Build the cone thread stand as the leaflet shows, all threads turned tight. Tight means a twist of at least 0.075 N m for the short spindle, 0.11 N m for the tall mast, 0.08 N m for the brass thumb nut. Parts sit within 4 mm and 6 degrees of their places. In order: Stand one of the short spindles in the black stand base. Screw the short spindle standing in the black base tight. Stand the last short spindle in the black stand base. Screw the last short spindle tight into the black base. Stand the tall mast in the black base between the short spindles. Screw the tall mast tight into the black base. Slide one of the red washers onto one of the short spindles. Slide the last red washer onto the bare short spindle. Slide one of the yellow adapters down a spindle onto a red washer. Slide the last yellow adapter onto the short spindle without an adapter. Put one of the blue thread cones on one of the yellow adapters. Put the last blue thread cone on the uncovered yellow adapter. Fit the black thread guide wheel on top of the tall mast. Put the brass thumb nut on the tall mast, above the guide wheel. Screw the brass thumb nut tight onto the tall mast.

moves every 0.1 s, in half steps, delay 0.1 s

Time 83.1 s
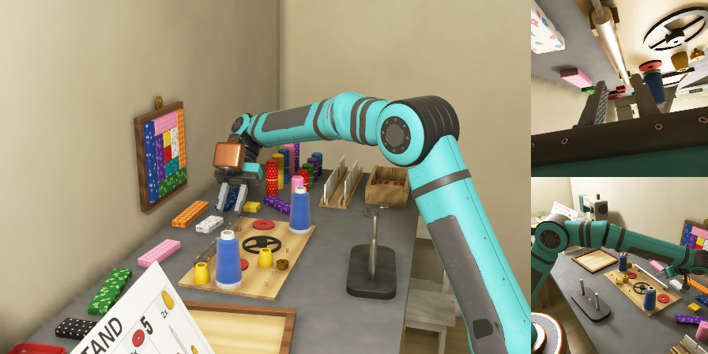C518 R478625566478567429596500470034

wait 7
R501514497
R503532497
R504552499
R504558499
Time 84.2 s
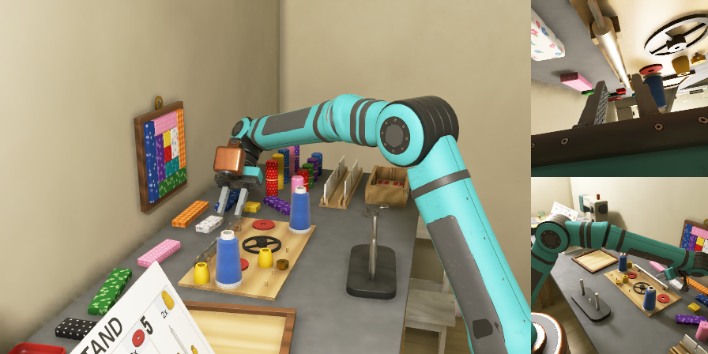C518 R479629566478567429595500470034

R502550499
R501538497
R499520498
hold
